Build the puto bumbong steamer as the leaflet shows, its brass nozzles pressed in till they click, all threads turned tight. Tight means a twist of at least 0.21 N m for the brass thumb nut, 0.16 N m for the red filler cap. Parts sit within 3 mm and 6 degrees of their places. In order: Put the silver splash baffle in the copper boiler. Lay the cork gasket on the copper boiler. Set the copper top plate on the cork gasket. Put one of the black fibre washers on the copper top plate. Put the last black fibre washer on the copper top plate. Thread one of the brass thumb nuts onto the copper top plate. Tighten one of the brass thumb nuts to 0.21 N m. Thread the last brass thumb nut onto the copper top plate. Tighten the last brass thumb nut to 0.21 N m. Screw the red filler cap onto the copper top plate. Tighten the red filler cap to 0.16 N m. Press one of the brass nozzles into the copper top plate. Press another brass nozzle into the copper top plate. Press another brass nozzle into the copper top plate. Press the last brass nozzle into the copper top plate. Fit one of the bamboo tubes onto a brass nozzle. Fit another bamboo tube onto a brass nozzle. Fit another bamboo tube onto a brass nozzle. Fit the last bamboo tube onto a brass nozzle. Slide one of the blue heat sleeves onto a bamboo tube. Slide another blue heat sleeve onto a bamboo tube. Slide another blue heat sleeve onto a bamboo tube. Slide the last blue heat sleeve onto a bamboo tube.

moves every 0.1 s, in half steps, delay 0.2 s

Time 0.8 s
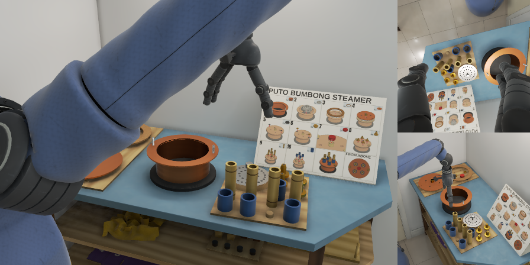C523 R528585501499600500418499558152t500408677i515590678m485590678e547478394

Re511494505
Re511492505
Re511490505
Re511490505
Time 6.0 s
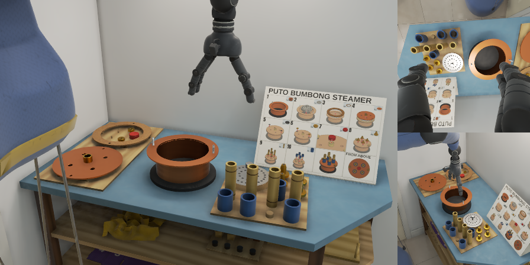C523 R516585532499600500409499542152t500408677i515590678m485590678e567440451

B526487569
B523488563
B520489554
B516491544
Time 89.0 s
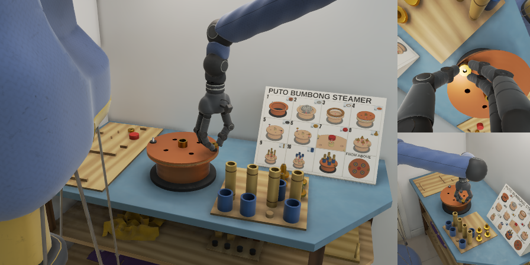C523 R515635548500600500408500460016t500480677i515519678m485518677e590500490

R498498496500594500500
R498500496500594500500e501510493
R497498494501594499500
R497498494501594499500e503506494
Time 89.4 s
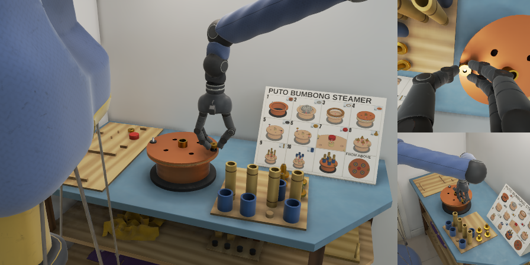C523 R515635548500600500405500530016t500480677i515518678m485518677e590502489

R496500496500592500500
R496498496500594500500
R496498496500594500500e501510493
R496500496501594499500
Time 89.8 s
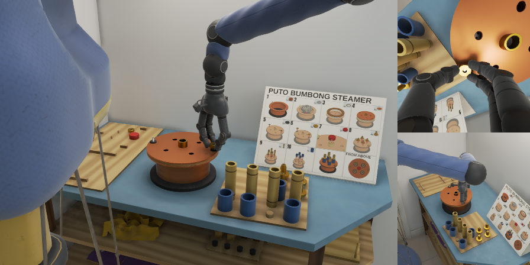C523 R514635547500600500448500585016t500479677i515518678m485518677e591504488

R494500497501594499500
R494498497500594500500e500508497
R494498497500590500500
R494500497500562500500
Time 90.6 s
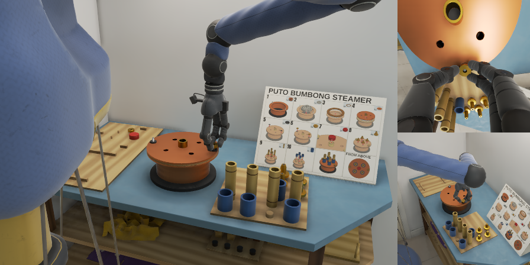C523 R514636547500600500551500586016t500480677i515518678m485518677e591507487

R497498497500496500500t500501500i500499500m500499500
R497498497500490500500t500499500i500501500m500501500
R497496497500480500500t500498500i500502500m500502500
R497496497500452500500t500496500i500503500m500503500e499494501
R497496497500422500500t500494500i500506500m500506500
R499494499500408500500i500506500m500507500
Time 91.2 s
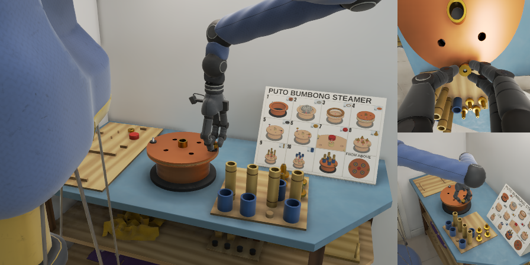C523 R514635547500600500545500589020t500478677i515521678m485520678e591507487

R500494500500406500500i500504500m500507500e500492500
R500494500500406500500m500503500
R500494500500408500500m500500501e500486503
R501496499499408499500m500498500
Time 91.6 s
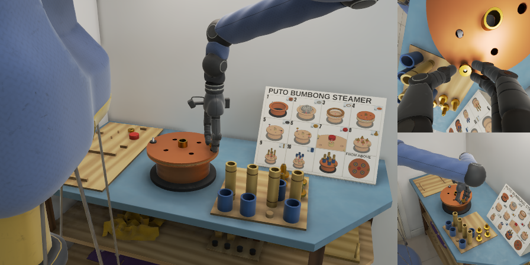C523 R514635547500600500482500598032t500472677i515527678m485527678e591505487

R500496500499408499500
R500498500499408501500
R500498500499408501500e501494499
R500496500500408500500
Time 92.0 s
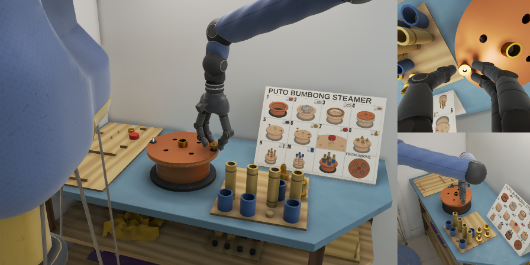C523 R514635547501600500428500569033t500472677i515527678m485527678e591503488

R497496503500408500500e499492504
R497498500500408500500
R497498500500408500500e499490504
R497498500500408500500
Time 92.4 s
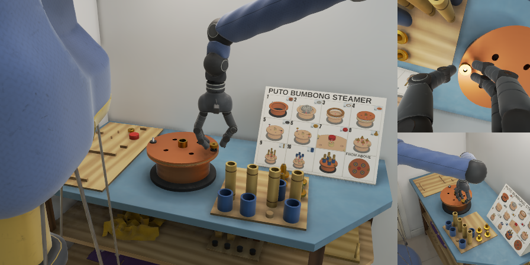C523 R515635548500600500400500497033t500472677i515527678m485527678e590502489

R496496502500406500500
R494498500500406500500e499494504
R496498499500404500500
R496496499500404500500e496488507
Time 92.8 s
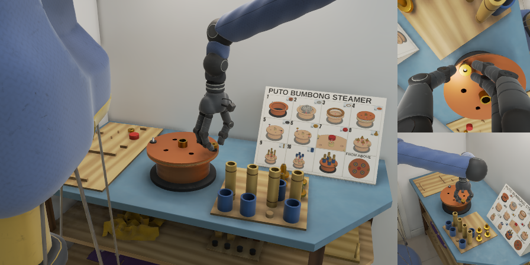C523 R515635549500600500426500432033t500472677i515527678m485527678e590500490

R494496500500404500500
R496498499500404500500
R496498499500404500500e500490503
R494496497500404500500
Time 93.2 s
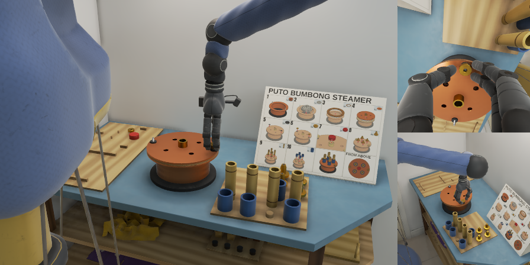C523 R514635549500600500491500400033t500472677i515527678m485527678e589497493

R496496496499404499500
R496498496499404499500e497494506
R496498496499404501500
R497498497499404501500e500486503
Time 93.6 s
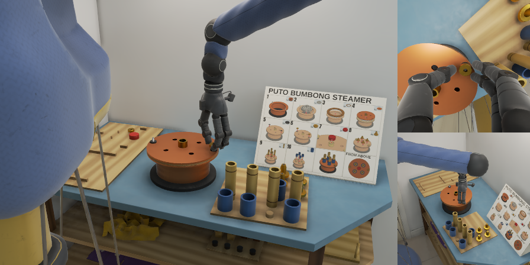C523 R513635549501600500561500421033t500472677i515527678m485527678e588495494

R498498496500404500500
R497496494500404500500
R497498494499406501500
R498504496499406501500e496492504
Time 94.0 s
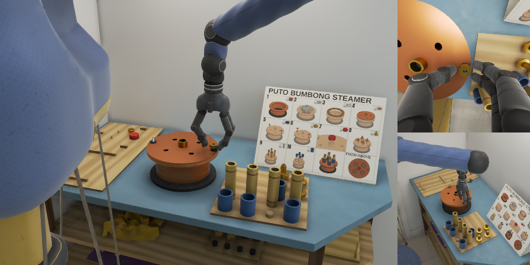C523 R513635548500600500598500482033t500472677i515527678m485527678e587493496

R498506496500418500500
R497502497500450500500
hold
hold
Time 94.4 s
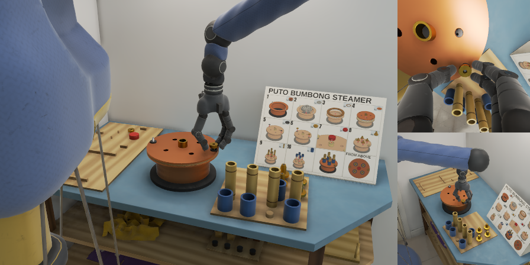C523 R513636548500600500587500549033t500472677i515527678m485527678e587491497

Rt500502500i500498500m500499500
R500496497t500506500i500494500m500495500
R503498497500502500500
R500498497500504500500t500506500i500494500m500495500
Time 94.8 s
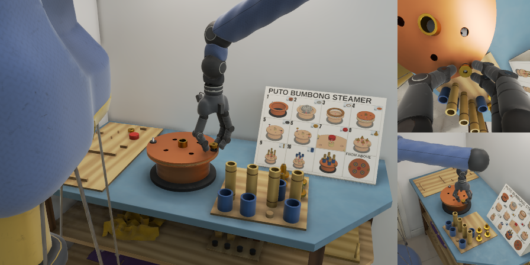C523 R513637547500600500583500555031t500473677i515526678m485527678e587491497

R499498499501504499500t500501500i500494500m500495500
R499496499501504499500i500499499m500495500
R499496499500506500500m500495500
R497498497500508500500t500501499i500500499m500498500
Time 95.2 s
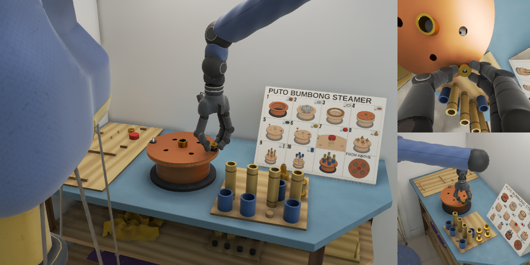C523 R514637547500600500585500553022t500477677i515521679m485520678e587491496

R497498497500518500500t500507498i500494499m500497499
R497498500500548500500t500511496i500491498m500495498
R497498500501580499500t500512496i500490497m500494497e503506497
R497498500501594499500m500494497
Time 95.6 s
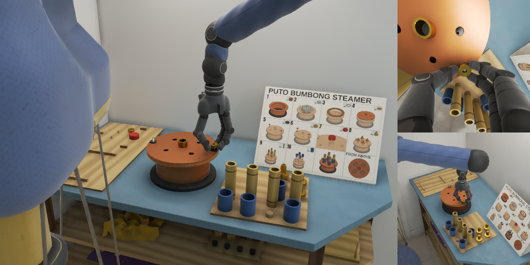C523 R514637547500600500591500542019t500478677i515520678m485518678e587492496

R496496502500596500500t500512495i500491497m500493497
R499496501500596500500t500514495i500489497m500492498
R499496501501596499500m500492497e504510493
R499496501501598499500
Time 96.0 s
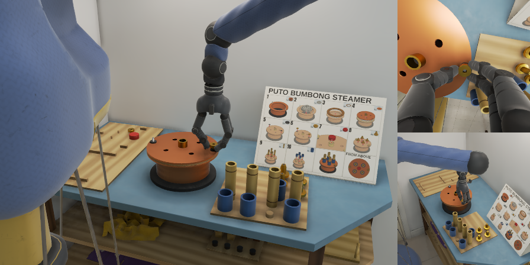C523 R513637548500600500598500482017t500479676i515519678m485517677e588494495

R500498503501598499500
R501498501501596499500e505508491
R503496500501596499500
R503496500501596499500
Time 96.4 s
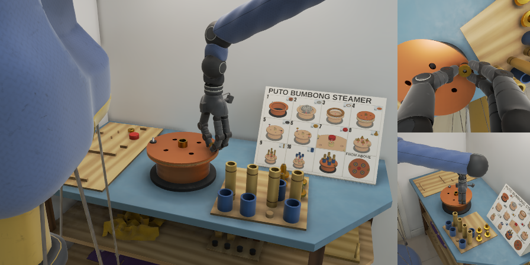C523 R513637548500600500552500415017t500479676i515519678m485517677e588497494

R503498500501596499500e508508488
R504498498501596499500
R503496497501596499500
R503498497501596499500e507510487
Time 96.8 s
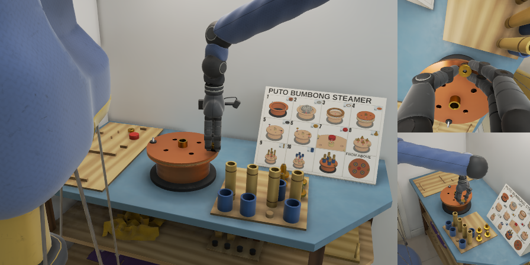C523 R514637549500600500482500402017t500479676i515519678m485517677e589498493

R503498497501596499500
R501498496501596499500e505510489
R503496494501596499500
R503498494501596499500e505508489
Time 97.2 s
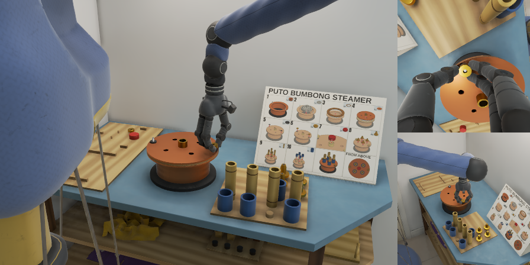C523 R514637549501600500420501440017t500480676i515519678m485518677e589501491

R500498494501594499500
R500496494501594499500e505504491
R500498494500592500500
R498498493500592500500i500487495m500491497
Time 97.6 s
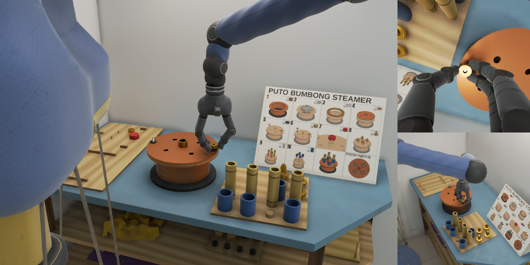C523 R515637548501600500400501500017t500480676i515520678m485518677e590503490

R498496493501592499500
R497498494501592499500e501504496
R497498494501592499500
R497496494501592499500
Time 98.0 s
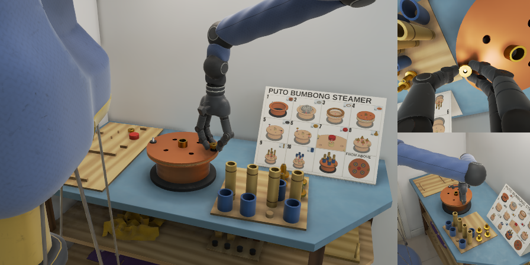C523 R515637548500600500429500571017t500480676i515520678m485518677e591505488

R496496496500592500500
R496498496500594500500e500506497
R496496496500592500500
R494496497501592499500
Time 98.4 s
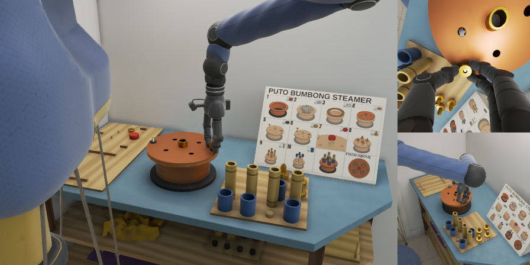C523 R514637547500600500484500599016t500480676i515520678m485518677e591507487

R494498497500578497500
R497496497500542500500
R497496497500512500500
hold
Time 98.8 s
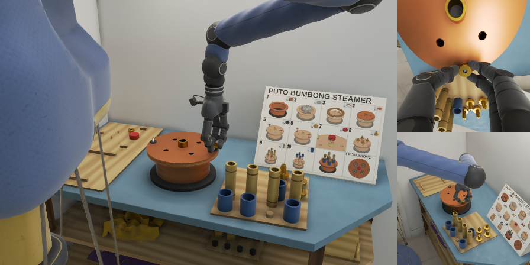C523 R514637547501600500551500586016t500480676i515520678m485518677e591508487

hold
R497496497500498500500t500507497i500492497m500495498
R497496497500496500500t500501500i500499500m500499500
R496496499500490500500t500499500i500501500m500501500
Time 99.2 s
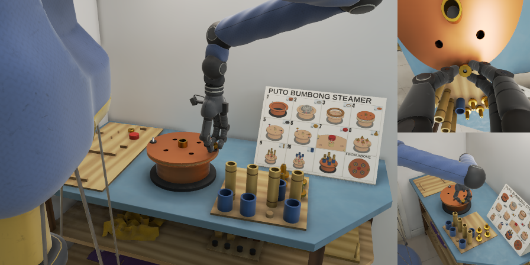C523 R514637547501600500552499585016t500480676i515520678m485518677e591509487

R497494497500482500500t500498500i500502500m500502500e499494501
R497494497500454500500t500497500i500503500m500504500
R499494499499422501500t500494500i500505500m500507500
R499494499497410500500i500505499m500507500e503492500
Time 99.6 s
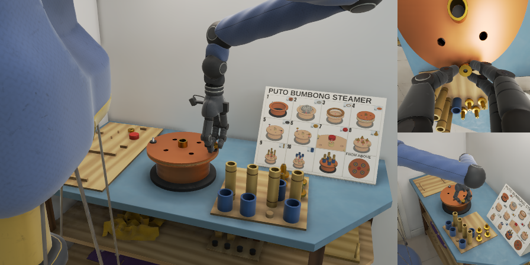C523 R514636547500600500542499591022t500477677i515523679m485520678e591508487

R500494500500408500500m500507500
R500494500500408500500i500501500m500503500e503486500
R501494499500408500500m500501500
R500496500500408500500m500499500
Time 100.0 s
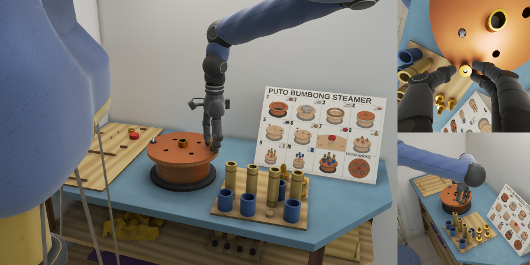C523 R514636547500600500484500599032t500472677i515527678m485527678e591506487

R501496499499406499500e501492501
R500496500499408499500
R499496501500408500500
R500498500500408500500e501492499
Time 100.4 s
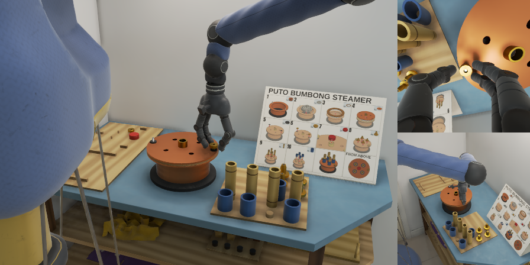C523 R515636547500600500423500564033t500472677i515527678m485528678e591504488

R500498500500408500500
R496496502500408500500
R497496500499408499500e497494506
R497496500499408499500
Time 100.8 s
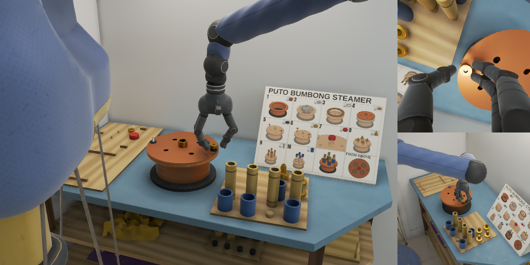C523 R515636548500600501400500499033t500472677i515527678m485527678e591502489

R496498502499406501500e499490504
R496498499499406501500
R497496500500408500500
R496496499500406500500e499490504
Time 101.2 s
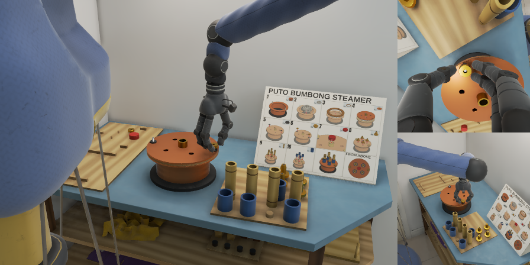C523 R515636548500600500431500427033t500472677i515527678m485527678e590500490

R496498499500404500500
R494496500500404500500
R494496497500402500500e499488504
R494498497500402500500
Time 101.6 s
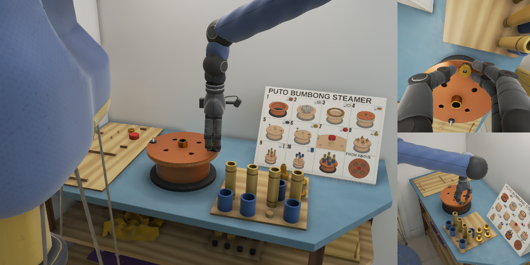C523 R514636549500600500496500400033t500472677i515527678m485527678e589498492

R496496499500406500500
R497496497499404499500e500494503
R496498496500404500500e497486506
R496498496499404501500
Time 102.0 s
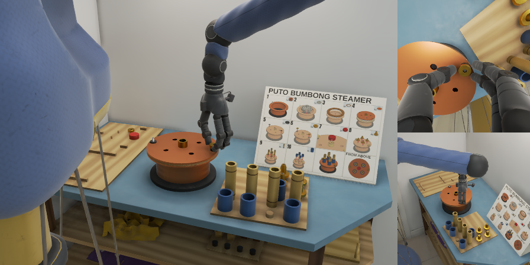C523 R514635548500600500565500424033t500472677i515527678m485527678e589496493

R497496497497404500500
R497496494500404500500
R497498494500406500500e501488501
R498502496500406500500
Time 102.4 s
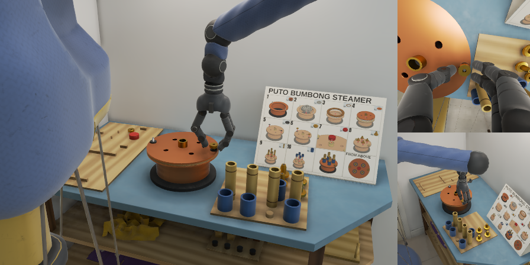C523 R513636548500600500599500488033t500472677i515527678m485527678e588494495

R497504497500414500500
R498504496500448500500
hold
R499498499500498500500
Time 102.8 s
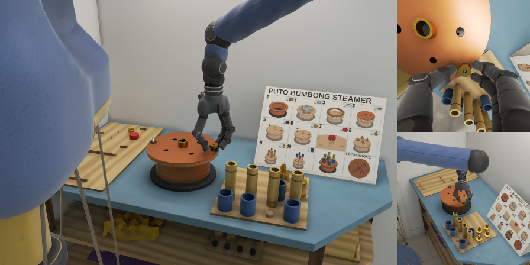C523 R513637547500600500586500551033t500472677i515527678m485527678e587492496

hold
R497496497t500505500i500495500m500496500
Ri500494500m500495500
R497496497500502500500t500505500i500494500
R499498499500504500500t500505500i500494500m500495500
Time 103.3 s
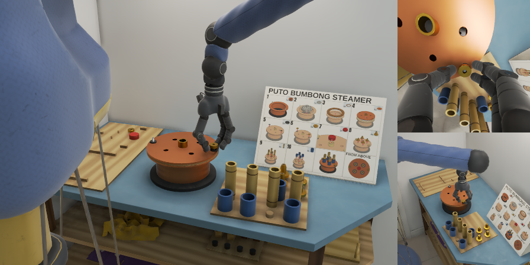C523 R513637547500600500584500554031t500473677i515526678m485527678e587492496

R499498499500504500500t500506500i500494500m500495500
R497496497500504500500t500500499i500500499m500495500
R497498497500506500500t500502499i500497499m500499500
R499498499499508499500t500507497i500493497m500497498
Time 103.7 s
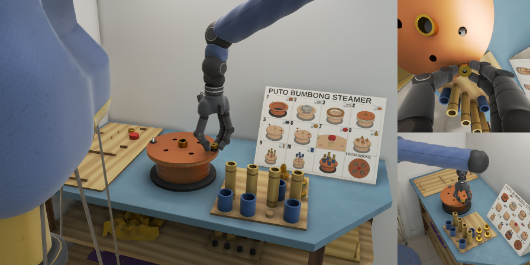C523 R513637547500600500586500552021t500478677i515521679m485521678e588492496

R497496500500518500500t500513496i500489497m500494497
R497498500501548499500t500514495i500489496m500493497e503504497
R497496500501580499500m500493498
R497496500501594499500t500513495i500489496m500493498
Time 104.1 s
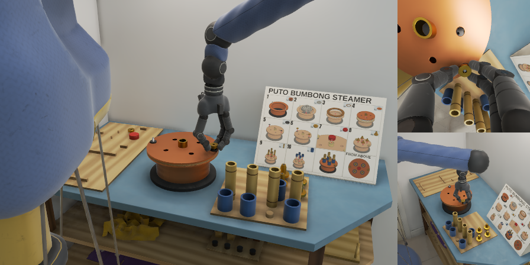C523 R513637547500600500590500544018t500479677i515520678m485519677e587493496

R499496501500596500500t500514495i500488496m500492498e504508493
R499496501500596500500
R500496500501596499500
R500496500501598499500e503514491
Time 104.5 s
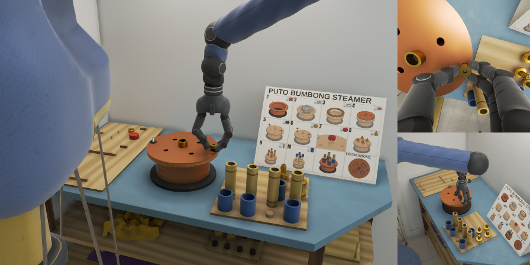C523 R513637548500600500599500489017t500479676i515519678m485518677e588494495

R501498501501596499500
R503496500501596499500
R503496500501596499500e503510491
R501498499501596499500
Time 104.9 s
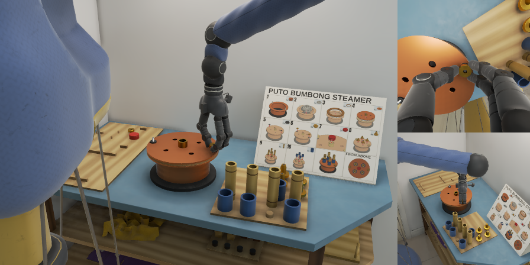C523 R513637548500600500566500425017t500480677i515519678m485518677e588497494

R501498499501596499500
R503496497501596499500e507506490
R503496497501596499500
R501496496500598500500
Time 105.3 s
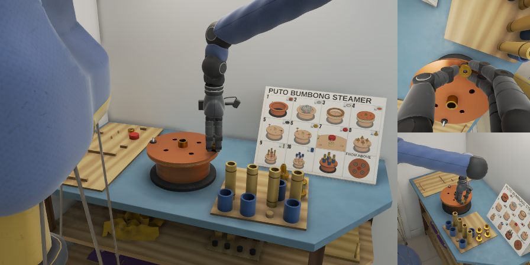C523 R514637549500600500498500400017t500480677i515519678m485518678e589500492

R503498494500596500500e505506489
R503498494501596499500
R500496494500596497500
R500496494500596500500
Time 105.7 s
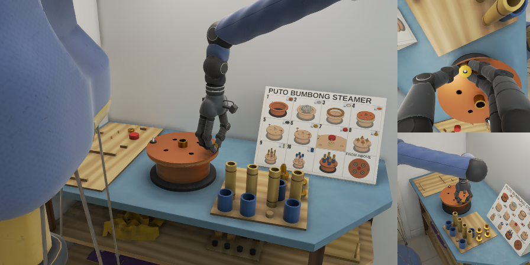C523 R514637549500600500432500427017t500480677i515519678m485519678e590501491

R498498493501594499500e504508490
R498496493501594499500
R498496493500594500500
R497496494500592500500e501510493
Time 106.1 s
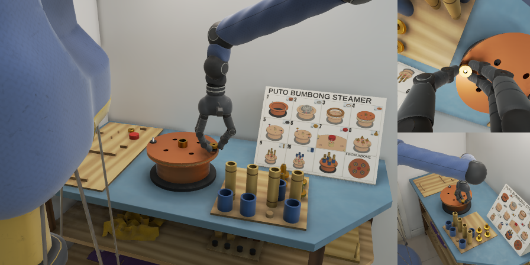C523 R515637548500600500400500500017t500480677i515520678m485519678e590503489

R496496493500592497500
R496496493501592499500e503504494
R494496494500592500500
R496496496500592500500
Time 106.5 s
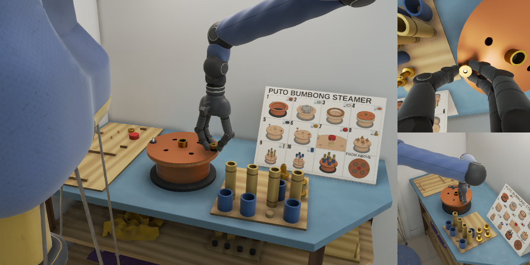C523 R515637547500600500425500566017t500480677i515520678m485519678e591505488

R496496496500592500500
R494496497501592499500e499508499
R494498497501592499500m500491496
R494496497500592500500
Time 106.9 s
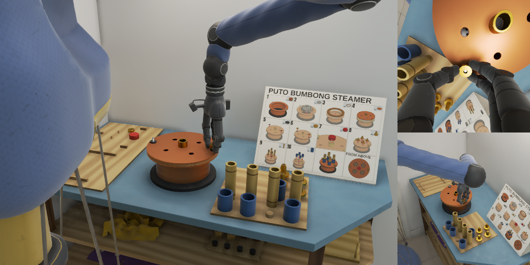C523 R514637547500600500486500599017t500480677i515520678m485519678e591507486

R496496499500578500500e500506497
R496496499500542500500
R497496497500512500500
hold
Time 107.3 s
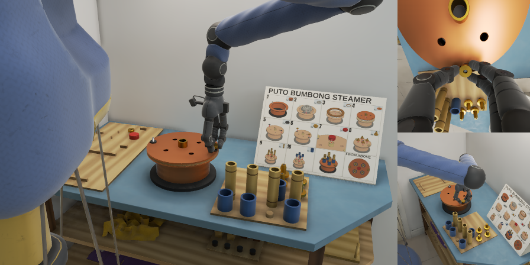C523 R514637547500600500549500587017t500480677i515520678m485519677e591509486

hold
R497496497500498500500t500508497i500492497m500495498
R496496499500496500500t500501500i500499500m500499500
R496494499500492500500t500499500i500501500m500501500
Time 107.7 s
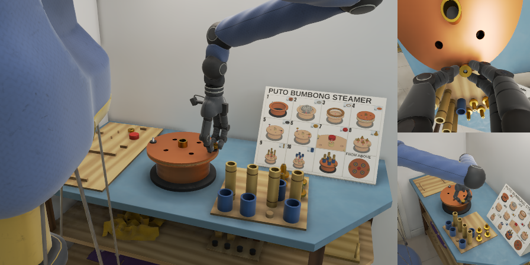C523 R514637547500600500554500584017t500480677i515520678m485519677e591509486

R499494499500482500500t500497500i500502500m500502500
R499494499500452500500t500497500i500503500m500503500
R499492499499422499500t500493500i500506500m500506500e501492501
R500492497499410499500i500505499m500507500e502484504
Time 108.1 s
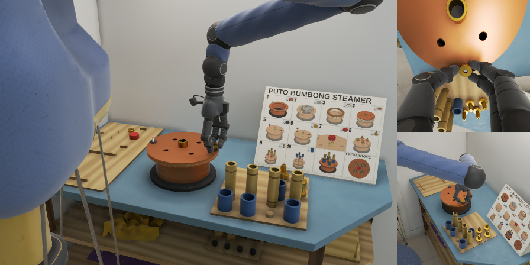C523 R514637547500600500543500590022t500478677i515523679m485521678e591509486

R500494497500408500500i500503499e500490500
R501496499500408500500m500501500
R500496500499408501500e503494497
R500496500499406501500
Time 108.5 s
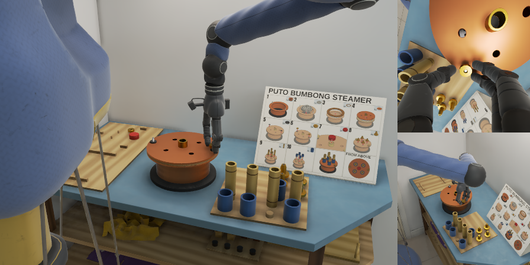C523 R514636547500600500477500597034t500472677i515527678m485528678e591506487

R500496500500408500500e501488501
R499496499500408500500i500499500
R499496501500408500500
R500498500499408499500
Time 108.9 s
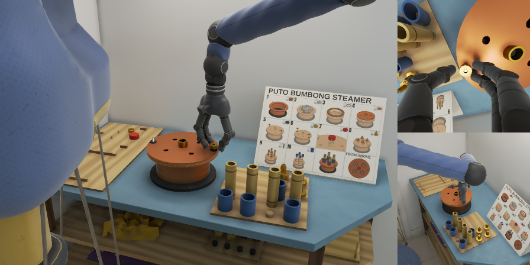C523 R515636547500600500424500565034t500471677i515528678m485527678e591504488

R500498500499408499500e500488506
R499496499500408500500
R497496500500410500500
R497498500499408501500e499492504
